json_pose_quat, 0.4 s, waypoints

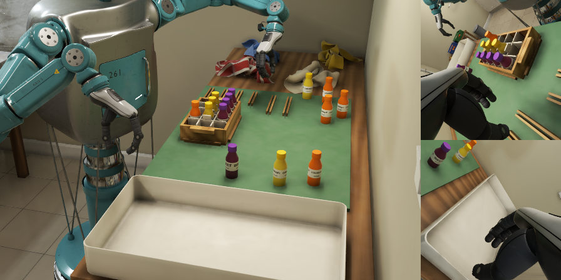R 463 -327 1001, 9 -24 -97, 94 35 0, 42, tips 15 18 124, 21 75 126, 4 75 126. L 403 450 953, 24 0 -97, -3 100 0, 43, tips 15 -18 124, 21 -76 125, 4 -75 125. Base. Camera 1270 -1045 1560, -53 71 -46, 80 60 0
{"right": {"position": [0.463, -0.327, 1.001], "rotation": [0.107, 0.567, 0.813, -0.075], "gripper": 0.042, "thumb": [0.015, 0.018, 0.124], "index": [0.021, 0.075, 0.126], "middle": [0.004, 0.075, 0.126]}, "left": {"position": [0.403, 0.450, 0.953], "rotation": [0.121, -0.013, 0.993, -0.001], "gripper": 0.043, "thumb": [0.015, -0.018, 0.124], "index": [0.021, -0.076, 0.125], "middle": [0.004, -0.075, 0.125]}, "base": [0.000, 0.000, 0.000]}

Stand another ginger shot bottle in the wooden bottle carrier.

{"right": {"middle": [0.004, 0.076, 0.126]}, "left": {"position": [0.453, 0.572, 0.954], "rotation": [0.127, -0.230, 0.964, 0.033], "thumb": [0.016, -0.018, 0.124]}}
